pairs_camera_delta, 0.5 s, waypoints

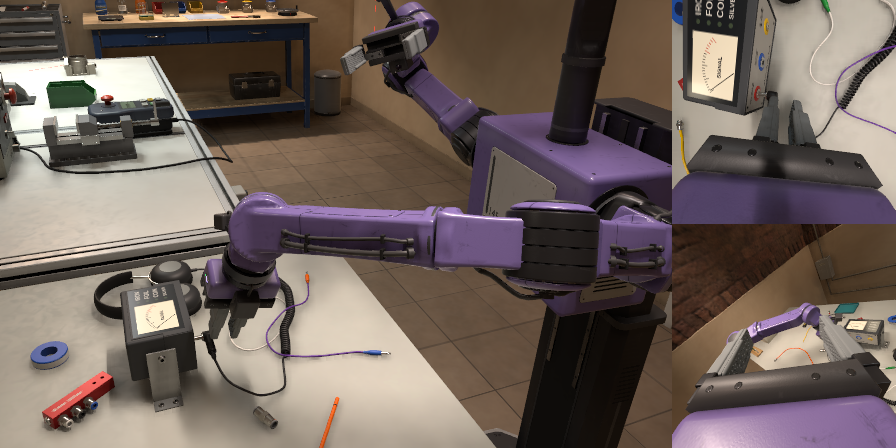R 64 -260 892, -37 47 -80, -88 11 47, 94. L -163 150 844, -34 71 62, 90 5 44, 18. Base. Camera 610, 2 -90 -45

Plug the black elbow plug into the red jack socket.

R: position x=+0 y=+0 z=+0 | L: position x=-4 y=+12 z=+18 rotation rx=-5.7 ry=-1.9 rz=+3.4 | base forward=+0 left=+0 turn_left=+0.0
